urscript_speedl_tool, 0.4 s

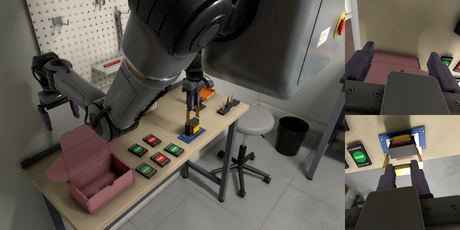R 88 574 947, 0 100 0, 66 0 75, 29. L -388 524 759, 0 100 0, 66 0 75, 94. Base. Camera 732, 0 55 83, 100 0 0

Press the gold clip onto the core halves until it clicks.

speedl(in_tool([0.001, 0.003, 0.025, 0.00, 0.00, 0.00]), a=5) # right
rq_move(255) # right
speedl(in_tool([0.000, 0.000, 0.000, 0.00, 0.00, 0.00]), a=5) # left
rq_move(0) # left
set_base([0.000, 0.000, 0.000])
